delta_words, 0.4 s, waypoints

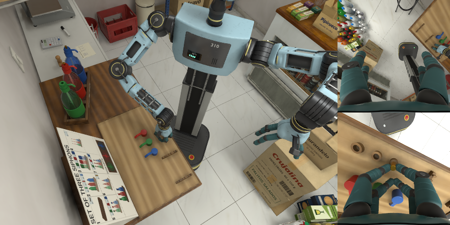R 41 1122 554, 0 100 0, 81 0 -58, 7, tips 18 -12 130, 19 10 131, -19 5 131, -19 -6 131. L 408 661 313, 0 100 0, -94 0 35, 112, tips 19 66 131, 19 -66 131, -19 -66 131, -19 66 131. Base. Camera 1165, 5 84 54, 100 -7 0

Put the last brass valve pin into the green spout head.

R left 117 up 92 away 28 close 7t500509497i500485493m500485492r500515492 L left 1 B500500500
